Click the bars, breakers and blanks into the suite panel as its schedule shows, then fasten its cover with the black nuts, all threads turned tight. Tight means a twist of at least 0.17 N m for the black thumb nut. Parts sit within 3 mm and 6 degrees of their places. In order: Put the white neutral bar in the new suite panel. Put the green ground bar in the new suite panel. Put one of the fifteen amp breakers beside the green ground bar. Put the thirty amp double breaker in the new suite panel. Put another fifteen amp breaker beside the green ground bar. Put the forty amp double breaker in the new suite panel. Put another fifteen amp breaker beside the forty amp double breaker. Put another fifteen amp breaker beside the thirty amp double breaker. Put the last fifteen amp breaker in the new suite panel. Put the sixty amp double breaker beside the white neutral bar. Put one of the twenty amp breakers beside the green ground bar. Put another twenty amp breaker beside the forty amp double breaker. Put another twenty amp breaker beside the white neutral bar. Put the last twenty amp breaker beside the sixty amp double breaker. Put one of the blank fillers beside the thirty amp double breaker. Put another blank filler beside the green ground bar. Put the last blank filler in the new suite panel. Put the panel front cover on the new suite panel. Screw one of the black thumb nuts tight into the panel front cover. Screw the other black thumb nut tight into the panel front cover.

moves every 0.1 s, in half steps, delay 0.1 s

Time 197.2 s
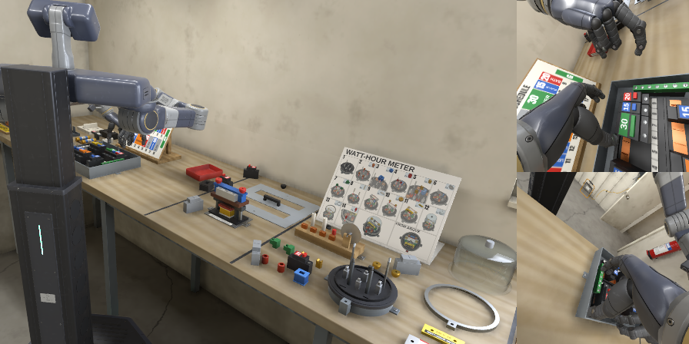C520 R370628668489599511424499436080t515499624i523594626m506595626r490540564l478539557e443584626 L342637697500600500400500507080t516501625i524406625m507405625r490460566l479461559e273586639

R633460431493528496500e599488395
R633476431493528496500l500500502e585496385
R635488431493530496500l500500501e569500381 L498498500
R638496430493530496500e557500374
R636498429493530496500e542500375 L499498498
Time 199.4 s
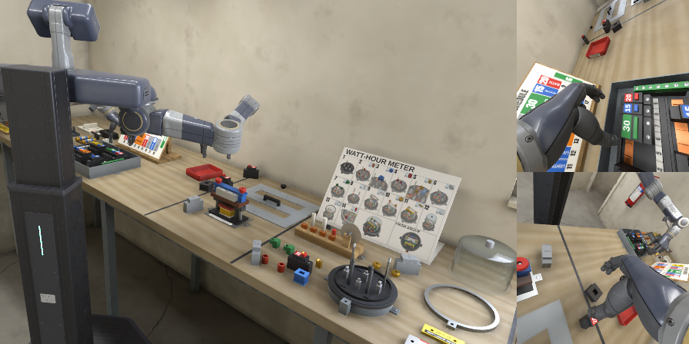C520 R463620621500600500400500500080t515499624i523594626m506595626r490540566l478539559e476581551 L343637698500600500400500509080t516501625i524406625m507405625r490460566l479461559e275586639

hold
B500499498
B498494489
B495487476
B493480463
L508496494 B490475452
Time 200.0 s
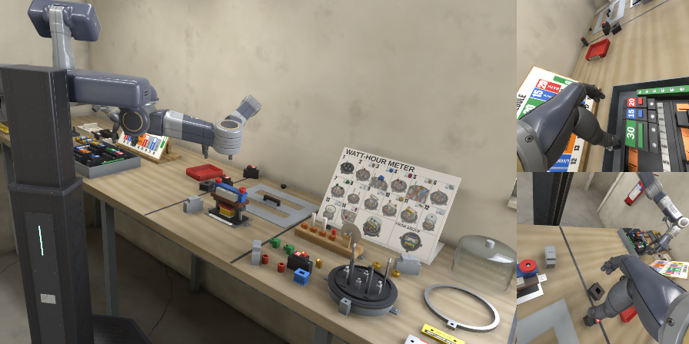C520 R467619616501600500400501504080t515499624i523594626m506595626r490540566l478539559e479581546 L349638697500600500401500512080t516501625i524406625m507405625r490460566l479461559e280586641

B488470442
B486466434
B485463429
B484462426
B484461426
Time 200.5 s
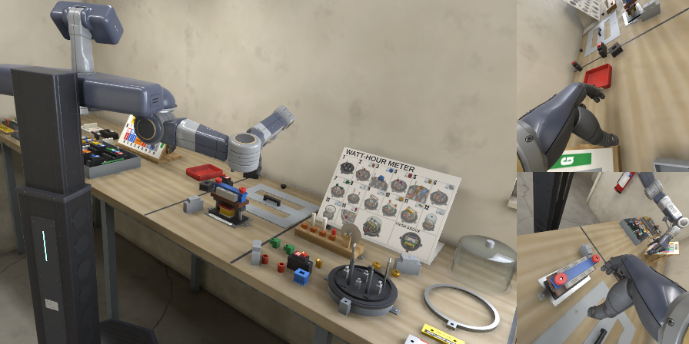C520 R497620579500600500404500526080t515499624i523594626m506595626r490540566l478539559e491581508 L400637684500600500406500534080t516501625i524406625m507405625r490460566l479461559e319586645

B485462427
B486465431
B487469438
B489473448
B491478458
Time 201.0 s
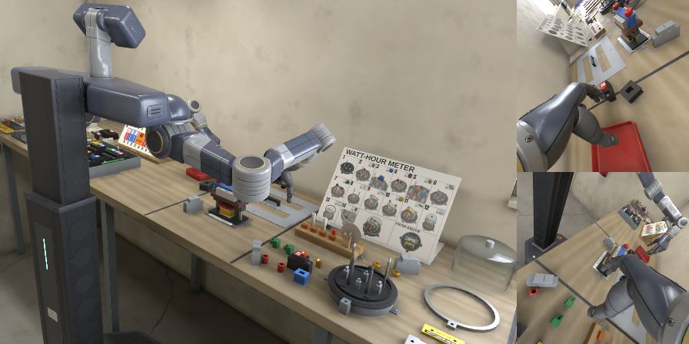C520 R519620528500600500414500551080t515499624i523594626m506595626r490540566l478539559e495581461 L454637655499600501419499558080t516501625i524406625m507405625r490460566l479461559e366586639

B494484469
B497491482
hold
hold
hold
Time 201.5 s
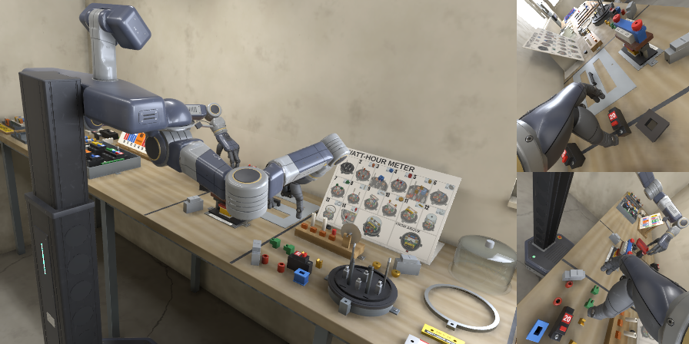C520 R524620507500600500420500559080t515499624i523594626m506595626r490540566l478539559e493581444 L472637640500600501425499566080t516501625i524406625m507405625r490460566l479461559e382586634

hold
hold
hold
hold
hold
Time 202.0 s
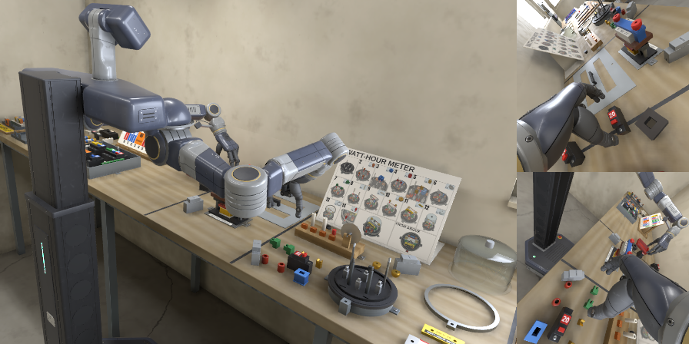C520 R523620508500600500419500559080t515499624i523594626m506595626r490540566l478539559e493581444 L471637641500600500425499566080t516501625i524406625m507405625r490460566l479461559e382586634

hold
hold
R504498493e502490500
R512502485e502484500
R530516471e505482503
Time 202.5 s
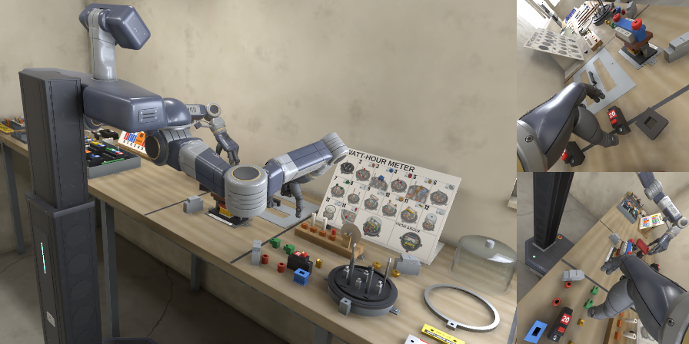C520 R524620508500600500419500559080t515499624i523594626m506595626r490540566l478539559e493580444 L471637641500600500425500566080t516501625i524406625m507405625r490460566l479461559e382586634

R545534460e505494505
R548554458500502500500
R540568463
R525560473
R512540486
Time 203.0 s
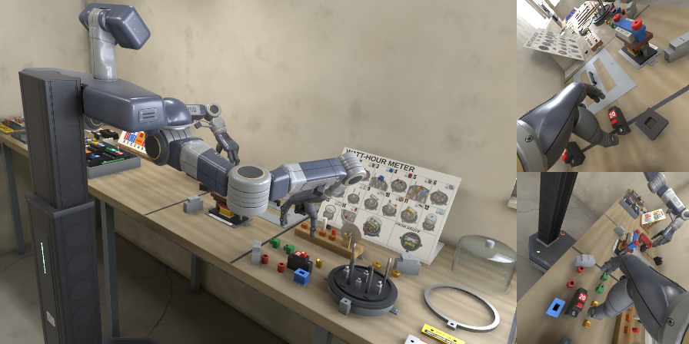C520 R535631498499600500420499560080t515499624i523594626m506595626r490540566l478539559e495582446 L471637641500600500425500566080t516501625i524406625m507405625r490460566l479461559e382586634

R501520496
R498506500
hold
hold
hold
hold
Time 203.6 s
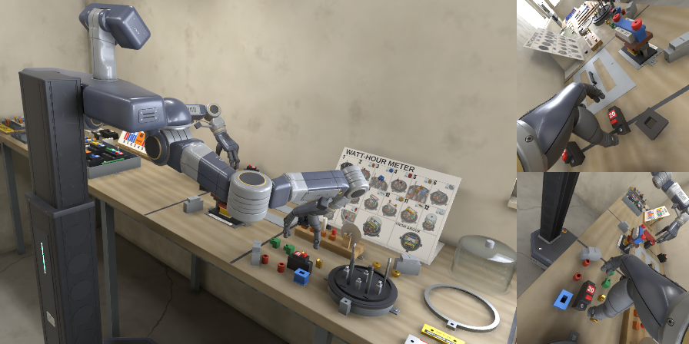C520 R537637496500600500420500560080t515499624i523594626m506595626r490540566l478539559e495585447 L471637641500600500425500566080t516501625i524406625m507405625r490460566l479461559e382586634

R496498499
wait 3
R500504498t500505500i500496500m500496500e503496503 L500506500t499496500i500505500m500505500
R503514495500498498500e507498506 L502514499
R503528495t500505500i500496500m500496500 L502528499i500505500m500505500
R501540496500498500500t500505500i500496500m500495500 L502540500500502500500t500497500i500505500m500505500
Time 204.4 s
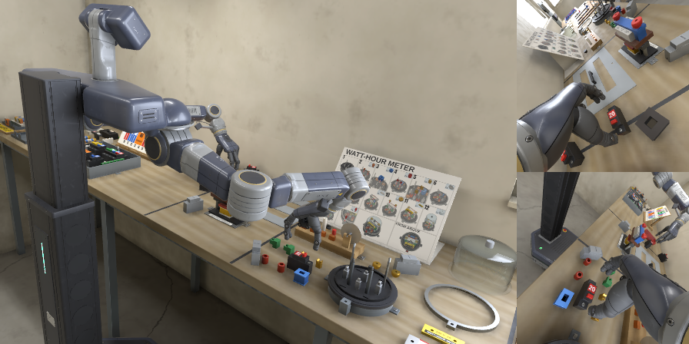C520 R538639496500600500420500559074t515503624i523591626m506592626r490540566l478539559e495584447 L472639641500600500425500566074t515498625i524410625m507409625r490460566l479461559e383587633

R499542498t500505500i500496500m500495500 L498544500t500497500i500506500m500505500
R498538500t500505500i500496500m500495500 L496538499i500505500m500505500
R496524499t500504500i500496500m500495500 L496524499t500497500i500505500m500505500
R496512499t500504500i500496500m500495500 L498512500t500497500i500505500m500505500
R498504500t500504500i500495500m500495500 L498504500t500497500i500505500m500505500
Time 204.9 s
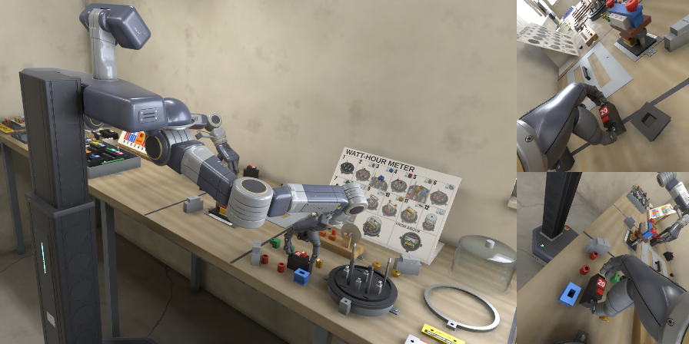C520 R538649495500600500419500559061t515509624i523585625m506585626r490540566l478539559e495590448 L472649641500600500425500566063t515495625i524417625m507416625r490460566l479461559e384592632

Rt500504500i500495500m500495500 Lt500497500i500505500m500505500
Rt500504500i500495500m500494500 Lt500497500i500505500m500505500
Rt500504500i500495500m500494500 Lt500496500i500505500m500505500
Rt500504500i500495500m500494500 Lt500496500i500505500m500505500
Rt500504500i500495500m500494500 Lt500496500i500505500m500505500
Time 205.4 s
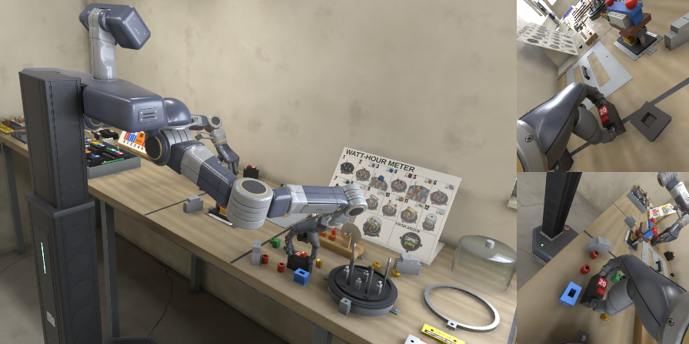C520 R538650495500600500419500559047t515515624i523578626m506576626r490540566l478539559e495590449 L472650641500600500425500566050t515490625i524425625m507424625r490460566l479461559e385592631

Rt500504500i500495500m500494500 Lt500496500i500505500m500505500
Rt500499500i500495500m500499499 Lt500495500i500505500m500505500
Rt500501500i500499500m500498499 Lt500499500i500502500m500505500
Rt500510498i500497499m500495498r500500499l500500499 Lt500494499i500502499m500502499
Rt501518497i500494499m500492498r500500497l501500497 Lt501486498i499505499m499504498r500500498l500499498
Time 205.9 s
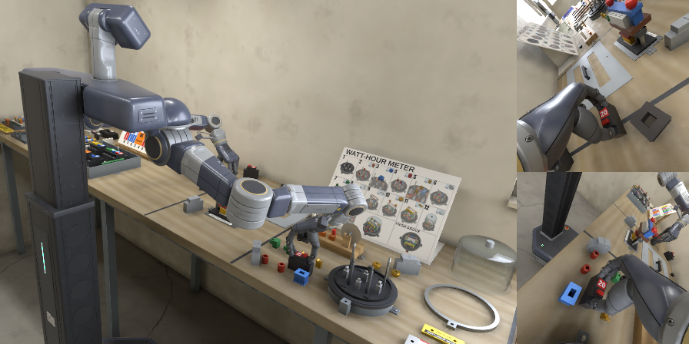C520 R538650495500600500419500559042t515516625i523573626m506572625r490540566l478539559e495590449 L472650641500600500425500566041t515487625i524430626m507431626r490460566l479461559e385592631

Rt502523495i499491498m500490497 Lt501478496i499508498m499507497r500500497l501500497
Rt502521496m499489497r500500497l501501497 Lt502479496i499509498m499509497l501500497
Ri499490498m499488497r500500497l501501498e499512504 Lt502478496i499512497m500511496r500500497l501500497
Rl500500498e496530507 Lr500500497
Rt501521496m500489497r500500497l500500498e495540511 Lt501479496l500500498
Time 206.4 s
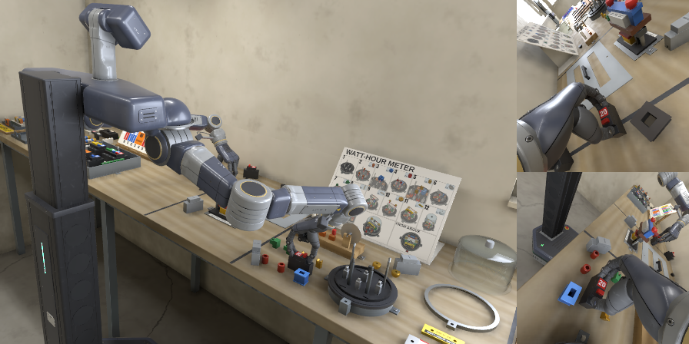C520 R538650495500600500419500559039t516518624i523572625m506571625r490540561l479540555e495591449 L472650641500600500425500566038t515484624i524431625m506430625r490460562l479461556e385592631

Re497540514 Lr500500497l500500498
R496488499r500501497l500501498 L496488499
R496466501 L496466499m499511497r500499497l500499498
R492436508500504498500e504466491 L489436503e491466512
R480408524500510500500r500501498l500501498e500458484 L474410512e480452515
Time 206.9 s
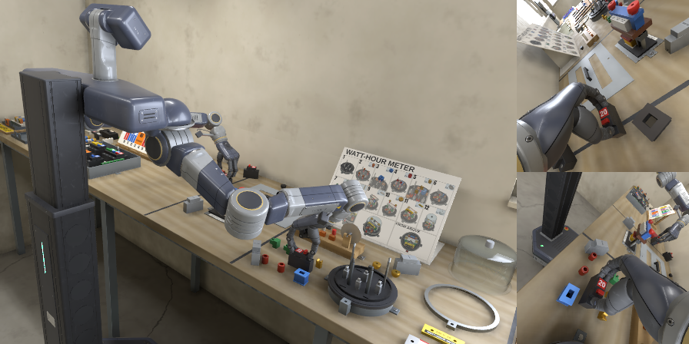C520 R538645496500600500419500559039t516518624i524572625m506571626r490541558l478541552e494597450 L472645641500600500425500566038t515484624i524431625m506430625r491459558l479460553e384591632

R459392547500522500500e494468482 L450394526t502478496r499499499l500499499e464450520
R436388581500536500500e487480480 L423388544e445450521
R420392603502548500500r499501499e488482482 L400394559e435452519
R413400616502554500500e495478488 L391410565r500499499l500499499e435458512
R410420619502556500500e503476497 L391434565e440468509
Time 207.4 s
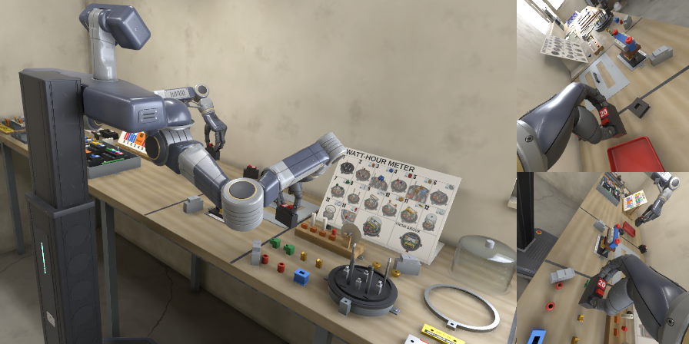C520 R524617515501600500441501581039t516518624i524572625m506571626r490542556l478542551e492589444 L454617652500600501425500566038t515484624i524431625m506431625r490458557l478459551e371578637

R412452620502556500500e513472507 L394462562e446482503
R412476620502556500500e523466516 L405484556e454492503
R411492622502556500500e536454530 L422496546
R415496617504554501500e549436552 L445498531
R421498606504548501500e554424572 L467500516
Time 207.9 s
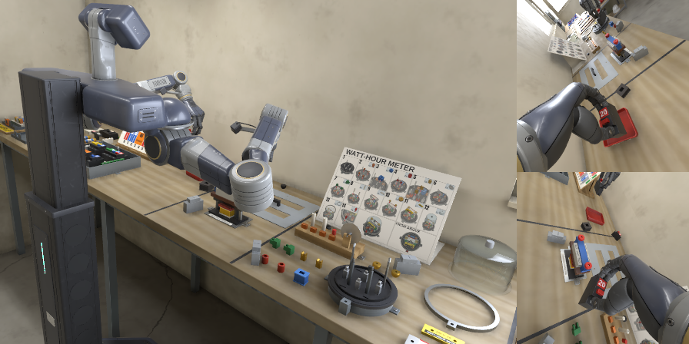C520 R499607548501600499489501599039t516518624i524572625m506571626r489542556l478542551e496579447 L429610667500600500425500566038t515484624i524431625m506431625r490458556l478458551e356573638

R427500599504546501500e555410592 L484500506
R429500600502546500500e563436632 L494498500
R429498602502546499500e565484673
R426496605502546499500e545492703
R423496608502550500500
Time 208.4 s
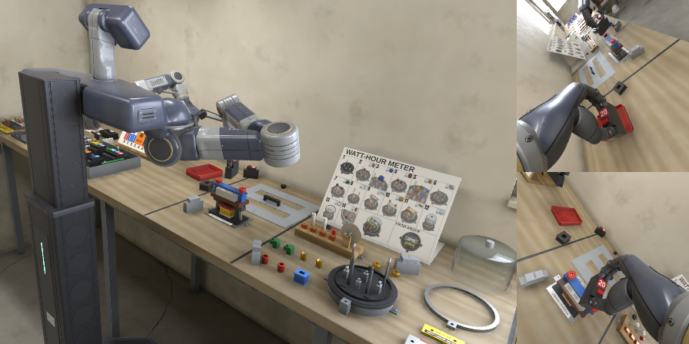C520 R479608575500600499531501595039t516518624i524572625m506571626r489542556l478542551e512563478 L426610669500600500425500566038t515484624i524431625m506431625r490458556l478458551e354573638

R419498607502552500500e470438709
R417496607502550499500e436432694
R417494609502550499500e413454680
R413496614502552500500e393486669
R411506614502552500500e376510654
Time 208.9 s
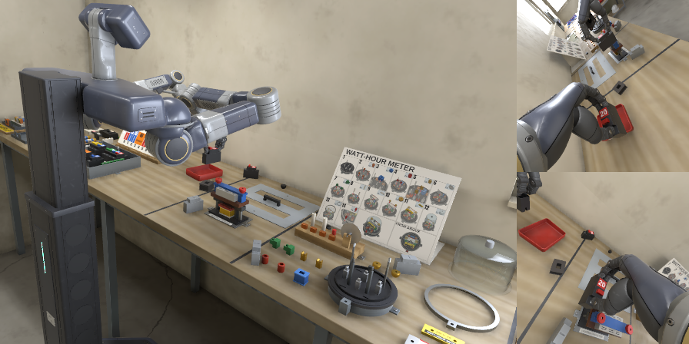C520 R458607606500600500572500570039t516518624i524572625m506571626r489542556l478542551e502550533 L426610669500600500425500566038t515484624i524431625m506431625r490458556l478458551e354573638

R418524605502548500500e374532629
R424544596502546500500e372548606
R436562583502540500500e378554581
R445574569502532500500e388562560
R464566544502520500500e421552536
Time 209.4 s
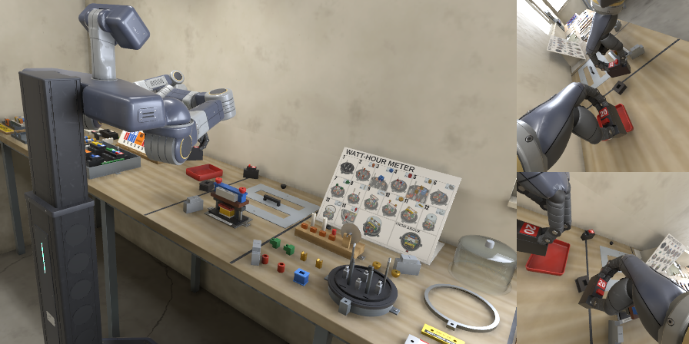C520 R438618633500600500594500533039t516518624i524572625m506571626r489542556l478542551e468558565 L426610669500600500425500566038t515484624i524431625m506431625r490458556l478458551e354573638

R482548520502510500500
R494526507502504500500
R498510500
R501502496
hold
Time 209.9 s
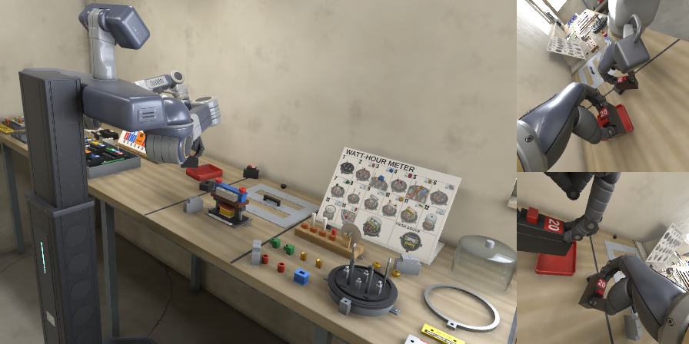C520 R434627639501600500597499526039t516518624i524572625m506571626r489542556l478542551e456566570 L426610669500600500425500566038t515484624i524431625m506431625r490458556l478458551e354573638

hold
R499498498
hold
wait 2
R501498494
R504498493 L501496494
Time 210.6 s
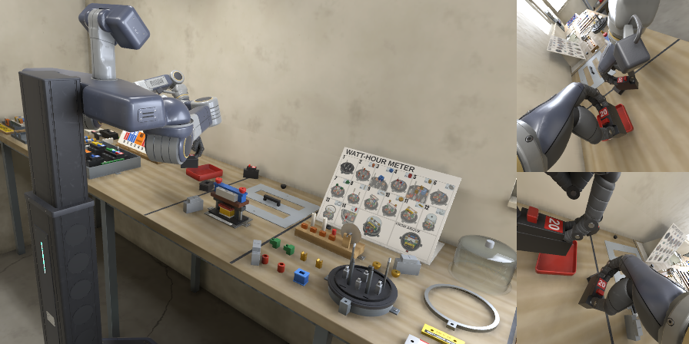C520 R434627639500600500597500526039t516518624i524572625m506571626r489542556l478542551e456566570 L426610669500600500425500566038t515484624i524431625m506431625r490458556l478458551e354573638

hold
hold
L501498496t501478496i498512497m500511496r500499500
R501498496
hold
B501504507
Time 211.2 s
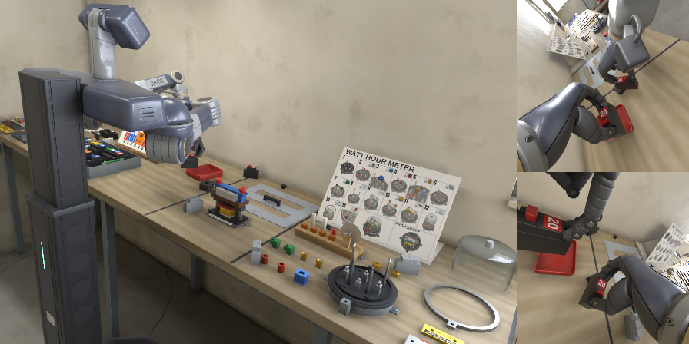C520 R434628638500600500597500526039t516518624i524572625m506571626r489542556l478542551e457566570 L426610669500600500425500566038t515484624i524431625m506431625r490457556l478458551e354573638

B503510519
B505517532
B507523544
B508529554
B508534562
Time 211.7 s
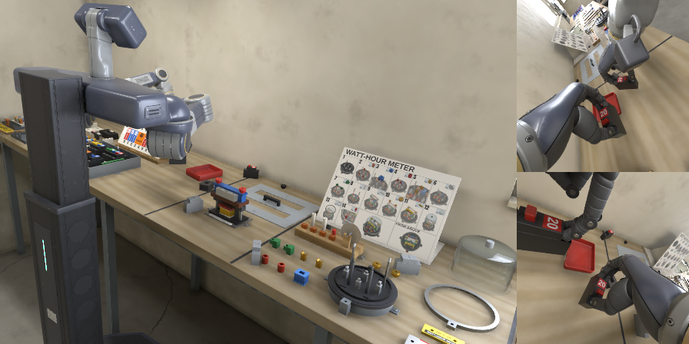C520 R416628649500600500593500537039t516518624i524572625m506571626r489542556l478542551e448566582 L404610679500600500418499558038t515484624i524431625m506431625r490457556l478458551e339573640

B509537569
B510539573
L500496494 B510540575
B509539573
B509537570
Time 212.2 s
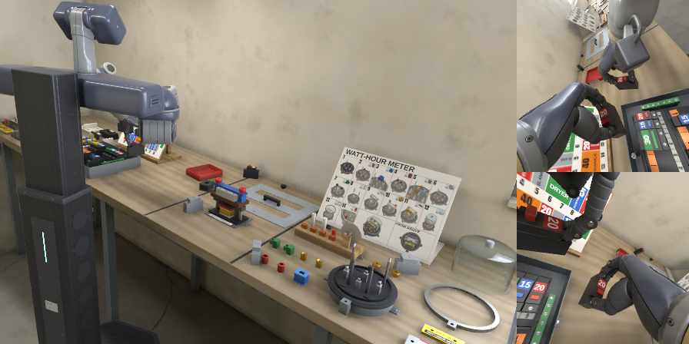C520 R364628669500600500580500560039t516518624i524572625m506571626r489542556l478542551e414566611 L345610694500600500406500534038t515484624i524431625m506431625r490457556l478458551e294573639

B508534565
B508530557
B507525547
B505519535
B503512522
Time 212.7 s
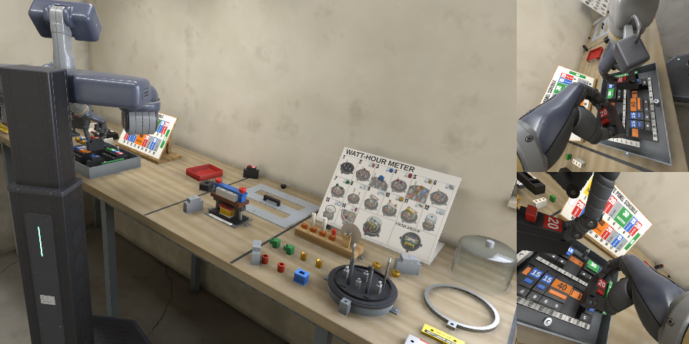C520 R320628673500600500565499576039t516518624i524572625m506571626r489542556l478542551e380566629 L296610694500600500401500512038t515484624i524431625m507431625r490457556l478458551e256573628

B501505510
hold
hold
hold
hold
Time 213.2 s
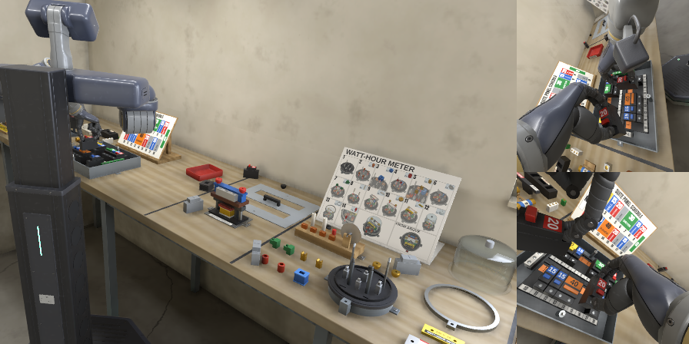C520 R316627673500600501563500578039t516518624i524572625m506571626r489542556l478542551e374566631 L291610692500600500400500510038t515484624i524431625m507431625r490457556l478458551e250573625

hold
hold
hold
hold
hold
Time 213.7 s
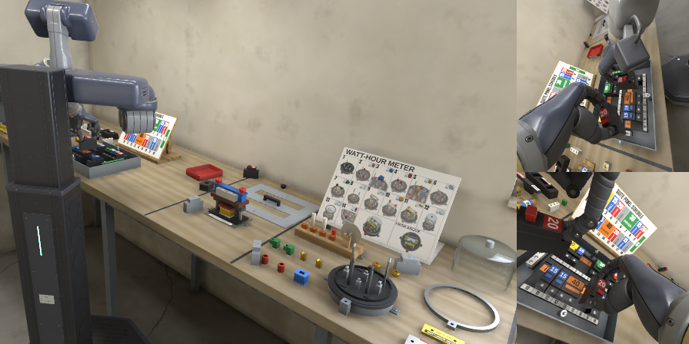C520 R315628673500600500563499578039t516518624i524572625m506571626r489542556l478542551e373566631 L290610693500600500400500510038t515484624i524431625m507431625r490457556l478458551e250573625

hold
hold
hold
hold
R503502497500498500500
R503506497500496500500
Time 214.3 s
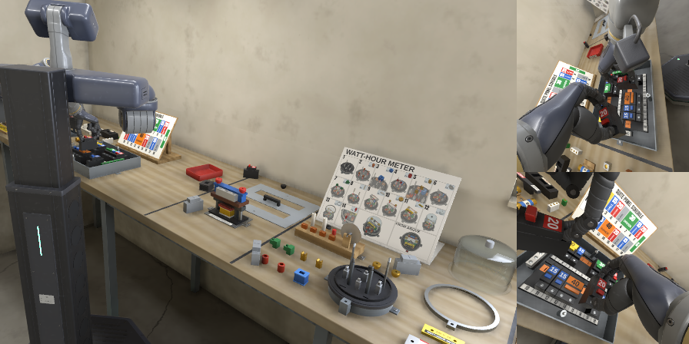C520 R315628673500600500563500578039t516518624i524572625m506571626r489542556l478542551e373566631 L290610693500600500400500510038t515484624i524431625m507431625r490457556l478458551e250573625

R504514499500496498500
R502520499
R501526496500498500500
R503532497
R503536497
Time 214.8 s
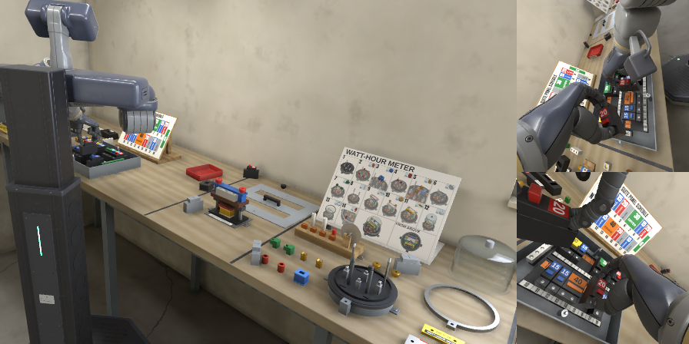C520 R315634673501600500560499580039t516518624i524572625m506571626r489542556l478542551e373569631 L290610693500600500400500510038t515484624i524431625m507431625r490457556l478458551e250573625

R502538499
R502538499
R503534497e490516498
R501526496
R501520496t500521495i499490498m500490497r500501500
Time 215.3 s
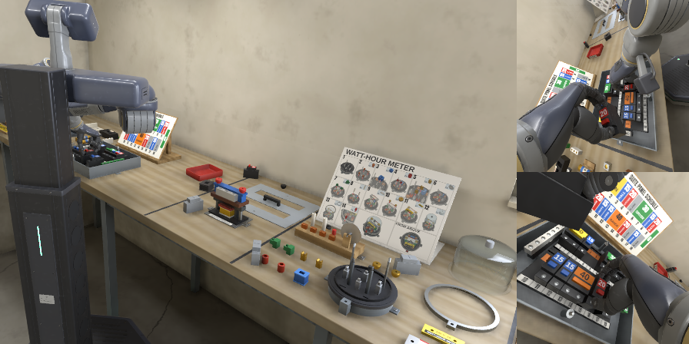C520 R315644673501600500561499580039t516518624i524572625m506571626r489542556l478542551e372575631 L290610693500600500400500510038t515484624i524431625m507431625r490457556l478458551e250573625

R503518497
R503518497
R502524499
R502528499
R503530497t502521496m499489497
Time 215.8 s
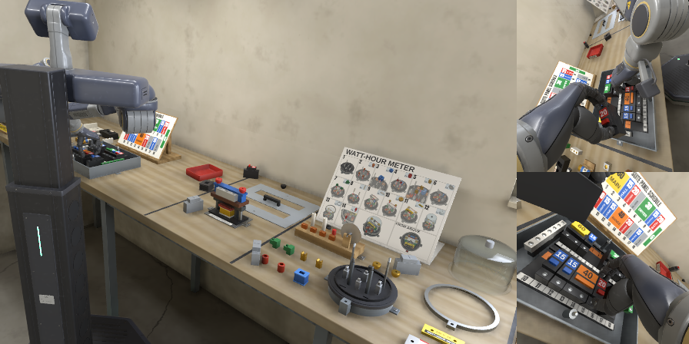C520 R315647673501600501561499579039t515518624i524571625m507571625r490543556l478542551e372577631 L290610692500600500400500510038t515484624i524431625m507431625r490457556l478458551e250573626

R503536497
R503538495
hold
hold
R501522494
R501508494
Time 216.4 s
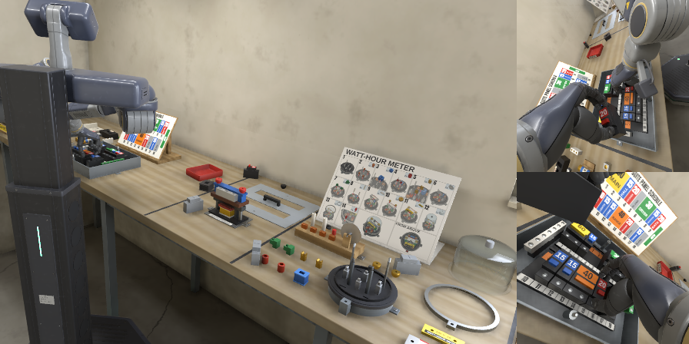C520 R315647673500600501561499579039t514517624i523571625m506570625r490543556l478542551e372577631 L290610692500600500400500510038t515484624i524431625m507431625r490457556l478458551e250573626

R501498494
R503490495
R503490495
hold
hold
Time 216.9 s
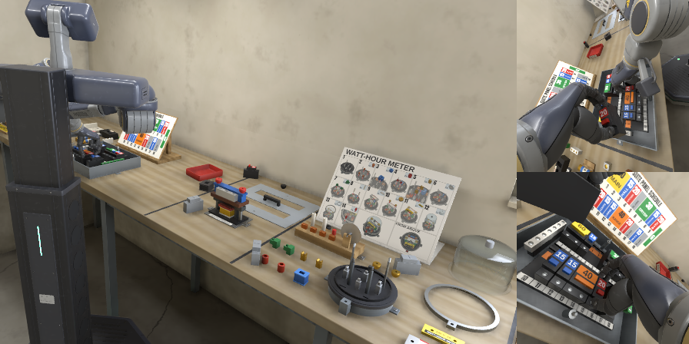C520 R315647673501600500560499580039t515518624i523571625m506571626r490543556l478542551e372577631 L290610693500600500400500510038t515484624i524431625m507431625r490457556l478458551e250573626

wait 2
R503496497
hold
R503496497
hold
Rt500513498i499494499m500493498
Rt500502500i500499500m500499500
R503494497t500499500i500501500m500501500
Rt500498500i500503500m500503500
Rt500497500i500504500m500504500
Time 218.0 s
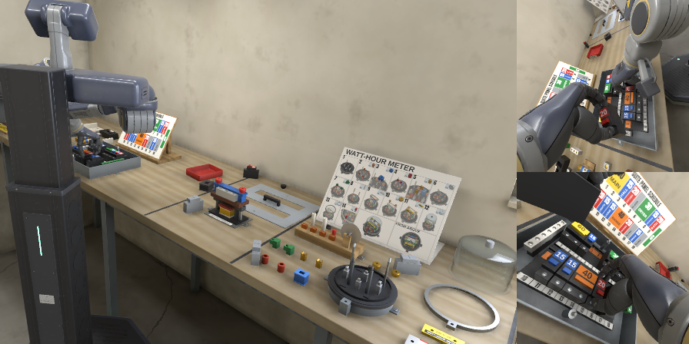C520 R315646673501600500561499580042t515516625i524573626m506572626r490543556l478542551e372577631 L290610693500600500400500510038t515484624i524431625m507431625r490457556l478458551e250573625

Rt500495500i500507500m500508500r500499501l500499501
Rt500487500i500514500m500515499r500500503
Rt500485500i500518500m500518499r500498506l500499504
Rt500489500r500499503
Rr500498506l501499506
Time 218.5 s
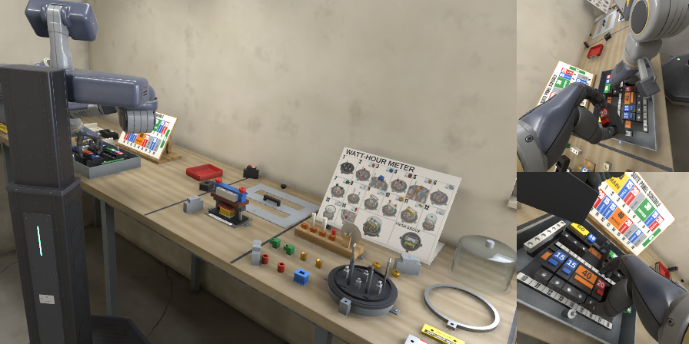C520 R315646673501600500561499580069t515504625i524588626m507588626r490542559l478540552e372577631 L290610693500600500400500510038t515484624i524431625m507431625r490457556l478458551e250573625

Rl501500503
Rr500499504l500500503
Rr500500502l500500502
Rl501499502
R501490496 L503498497500498500500
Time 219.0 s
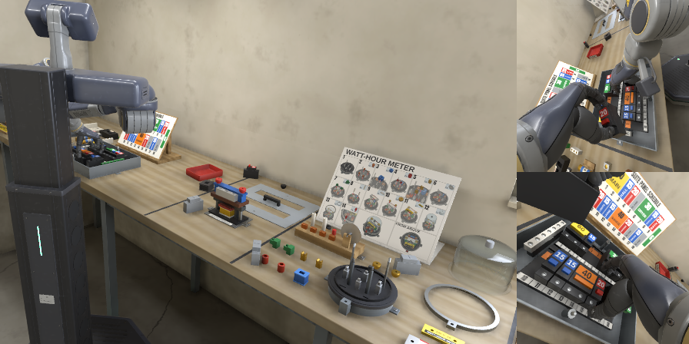C520 R315646673501600500561499580081t515499625i524595626m507595625r490540566l478540559e372577631 L290610693500600500400500510038t515484624i524431625m507431625r490457556l478458551e250573625

R503470497 L503498497500490500500
R511450499500502500500 L501498496500474500500
R532438498500506500500 L501500496500446500500
R562442499500510500500e555464518 L501512496502424500500e444510443
R603464501500516500500e587470524 L501534496502412500500e444508438
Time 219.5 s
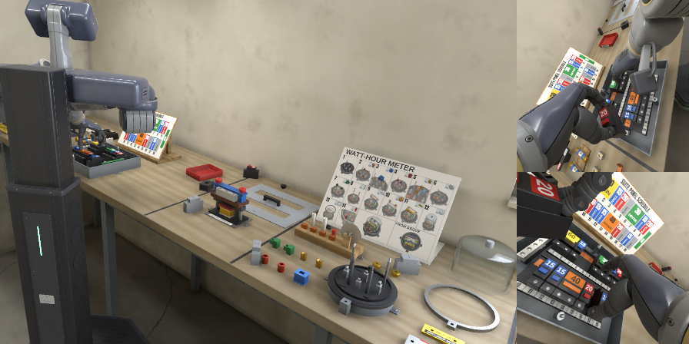C520 R319635673501600500563499578081t515499625i524595626m507595625r490540566l479539559e376572632 L290611693500600500402499480038t515484624i524431625m507431625r490457556l478458551e244574621

R634486501500522500500e612482522 L503552497500414500500e457510444
R650496501500524502500e622490515 L505560497500428500500e473510458
R656500503498526501500e625490503 L505554497500446500500e486506476
R656500503498526500500e622492492 L503540497500468500500e493506488
R654498502500524498500e618492481 L501524496502486499500e497506495
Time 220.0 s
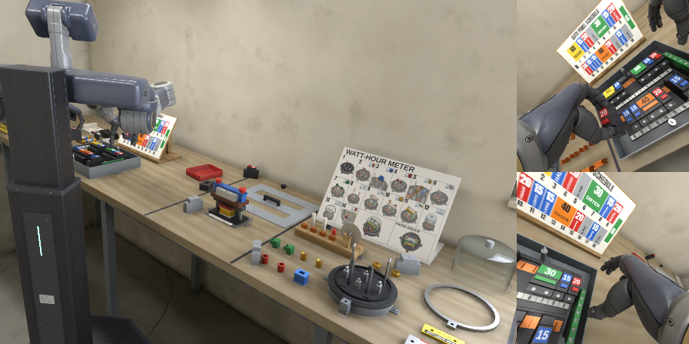C520 R357632674500600500578500563081t515499625i524595626m507595625r490540566l479539559e406566637 L290625692499600499434499425038t515484624i524431625m507431625r490457556l478458551e234576607

R653498500500524500500e613492471 L500510498
R653500500500526500500e611492460 L500502498500498500500
R654500502500526500500e601492453
R656500503498526500500e592490447
R656498503498526500500e585490441
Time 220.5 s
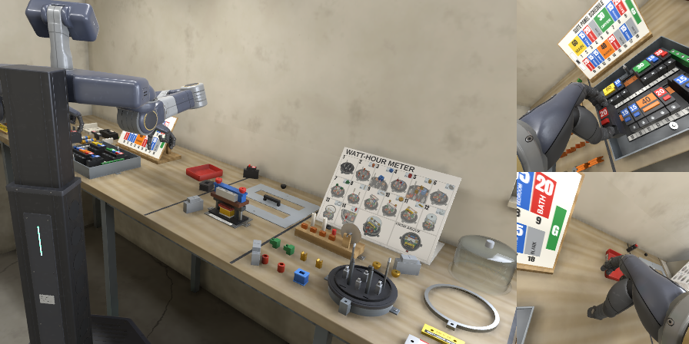C520 R399632675500600500591500543081t515499625i524595626m507595625r490540566l479539559e438564628 L290628692500600499437500422038t515484624i524431625m507431625r490457556l478458551e233577606

R654498502500526498500e575494441
R653498500500524498500e564500442
R653500500500524500500e556498442
R654500502500526500500e544500449
R654498502502526499500e537504454
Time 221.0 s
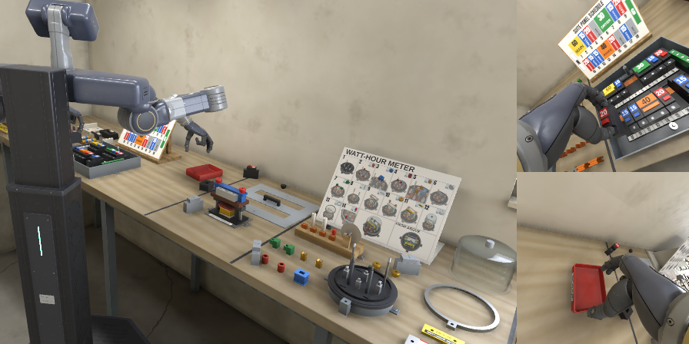C520 R441632676500600499598501520081t515499625i524595626m507595625r490540566l479539559e459562610 L290628692500600499437500422038t515484624i524431625m507431625r490457556l478458551e233577606

R652498502502524499500e528510464
R650498501500524500500e519512476
R646498500500524500500e509510490
R632500501500522498500e502514500
R607502500500518498500e498522510
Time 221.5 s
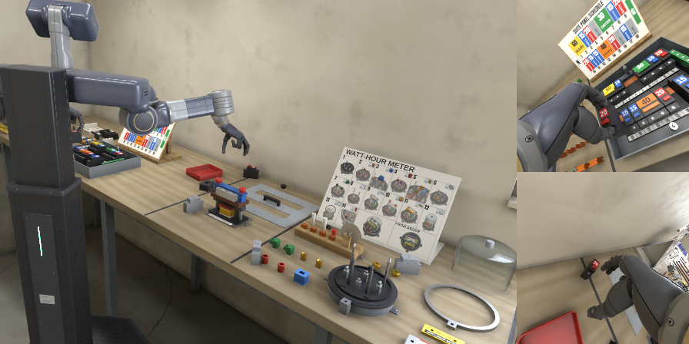C520 R483632677499600500600501496081t515499625i524595626m507595625r490540566l479539559e466564601 L290628692500600499437500422038t515484624i524431625m507431625r490457556l478458551e233577606

R578508501502514499500e495520513
R545520501502508499500
R518526501
R504518499
hold
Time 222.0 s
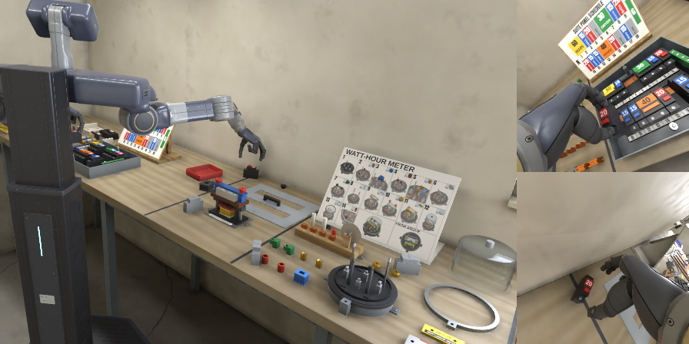C520 R498637677500600500599500488081t515499625i524595626m507595625r490540566l479539559e466569602 L290628692500600499437499422038t515484624i524431625m507431625r490457556l478458551e233577606

hold
hold
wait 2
R494498499 L496500499
hold
L499498498
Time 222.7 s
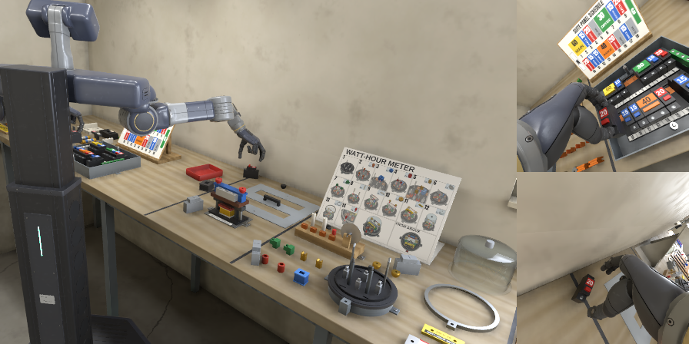C520 R498637677500600500599500488081t515499625i524595626m507595625r490540566l479539559e466569603 L290628693500600499437499422038t515484624i524431625m507431625r490457556l478458551e233577606

hold
hold
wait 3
R507504506500502500500t500504500i500497500m500495500 L502502500500498500500
R514514510 L504506501500496500500
R512530509t500504500i500497500m500495500 L506512501
